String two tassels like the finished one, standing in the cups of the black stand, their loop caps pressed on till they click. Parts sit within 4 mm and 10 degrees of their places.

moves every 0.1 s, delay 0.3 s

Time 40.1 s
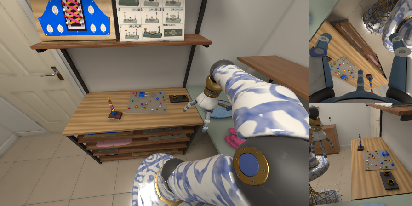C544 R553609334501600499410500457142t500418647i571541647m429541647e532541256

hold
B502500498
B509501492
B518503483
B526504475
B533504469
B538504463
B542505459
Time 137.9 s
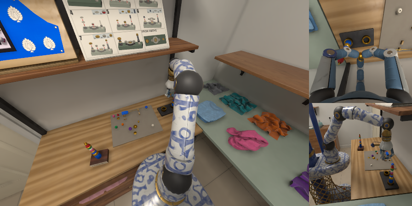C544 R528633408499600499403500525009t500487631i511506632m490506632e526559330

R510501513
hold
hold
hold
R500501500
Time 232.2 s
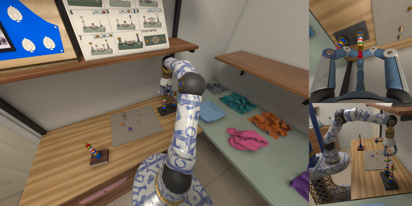C544 R515632408499600500410500544013t500485633i511507633m487507633e529559329

R500505499
R500505500
R500503500
hold
hold
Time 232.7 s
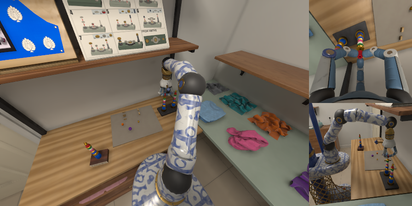C544 R515634408499600500410500544013t500485633i511507633m487507633e529559329

hold
R500503500
R500506500t500502498i497498497m504499497
R500508500t500501499i499499499m502500499
R499507500t500499500i501500500m499500500
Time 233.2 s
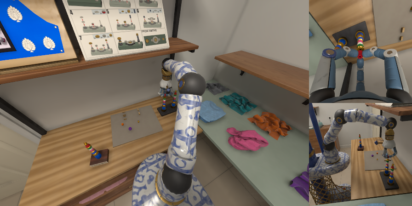C544 R515636408499600500410499544013t500485633i511507633m487507633e529559329

R499504500t500498500i501501500m498500500
R500501500t500497500i502501500m497501500
Rt500495500i505503500m496503500
Rt500495500i506503500m496503500
Rt500497500
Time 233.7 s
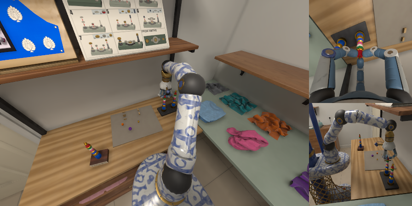C544 R515638408499600500410500544016t500484633i513507633m486508632e529560330

hold
R498494498i501501500
R494487496t500501500i499500500m501499500
R482490488
R468498479
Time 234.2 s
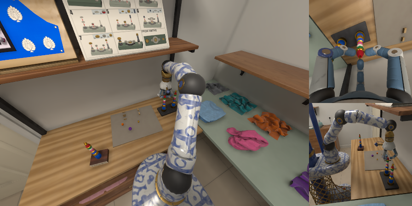C544 R514636407499600500410500544026t500479633i518510633m482510633e529560329

R462510476t500501500m501500500
R462523477
R463531479
R464533479e491501503
R464533479
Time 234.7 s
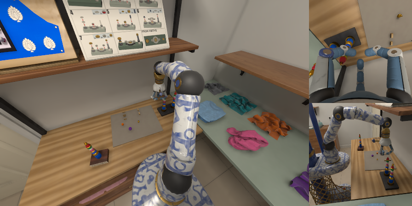C544 R496642396500600500410500544023t500481632i517510633m483510632e523554324

R464534479
R464534479
R464533479
R465531480
R466529481
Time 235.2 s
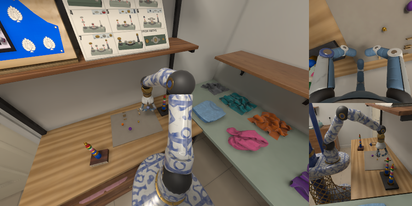C544 R476661385500600500410500544023t500481632i517510633m483510632e516556326

R473523484
R482514489
R491507494
hold
hold
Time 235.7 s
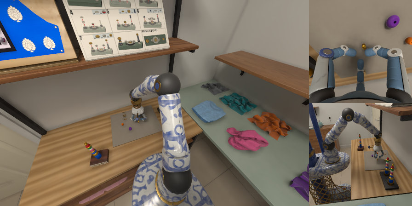C544 R462673377500600500410500544023t500481632i517510633m483510632e506560330

hold
hold
R500505500
R500510501
R500513501
R500514501t500502500i497498500m502499500
